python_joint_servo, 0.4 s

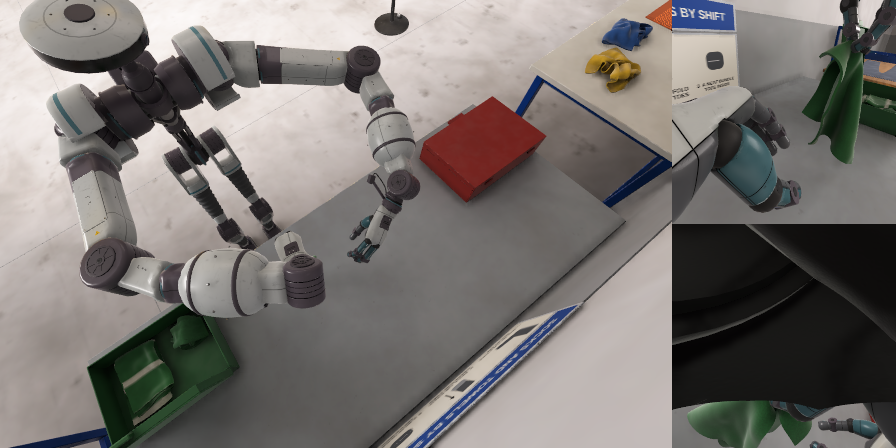R joints 111 12 -84 63 128 -109 -104, 697 64 1148, -7 3 -100, -96 27 8, 0, tips 24 44 153, 30 64 155, 7 60 153. L joints 88 62 -79 88 137 -49 -29, 713 254 1003, -27 -58 -77, -77 61 -18, 48, tips 21 -24 153, 30 -92 155, 6 -92 155. Torso joints 498. Base. Camera 1030 34 1988, -38 20 -90, 59 80 -7
right.servo_j([1.942, 0.204, -1.464, 1.102, 2.239, -1.905, -1.812])
right.gripper.move(0.000)
right.move_thumb(0.024, 0.044, 0.153)
right.move_index(0.030, 0.064, 0.155)
right.move_middle(0.007, 0.060, 0.153)
left.servo_j([1.532, 1.089, -1.370, 1.539, 2.398, -0.859, -0.514])
left.gripper.move(0.048)
left.move_thumb(0.021, -0.024, 0.153)
left.move_index(0.030, -0.092, 0.155)
left.move_middle(0.006, -0.092, 0.155)
torso.move(0.498)
base.move(0.000, 0.000, 0.000)

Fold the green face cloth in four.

right.servo_j([1.943, 0.203, -1.464, 1.101, 2.239, -1.906, -1.813])
right.move_thumb(0.025, 0.077, 0.140)
right.move_index(0.028, 0.040, 0.144)
right.move_middle(0.006, 0.052, 0.149)
left.servo_j([1.421, 1.104, -1.326, 1.592, 2.527, -0.668, -0.426])
left.move_thumb(0.022, -0.024, 0.153)
left.move_index(0.030, -0.091, 0.155)
left.move_middle(0.006, -0.093, 0.155)
